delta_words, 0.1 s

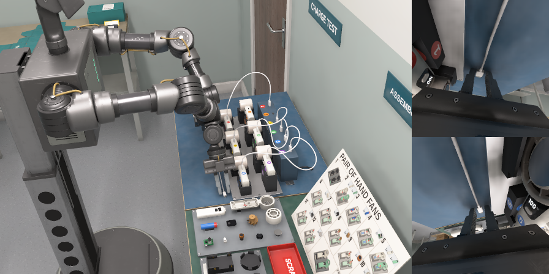R -17 1097 1195, 12 86 -49, 99 -6 14, 20. L -78 1097 1605, -7 85 53, -99 0 -14, 24. Base. Camera 1105, -4 58 81, 100 8 0

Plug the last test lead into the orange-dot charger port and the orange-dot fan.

R left 1 down 2 tipaway 0 close 20 L right 1 down 2 tipaway 0 close 24 B500500500
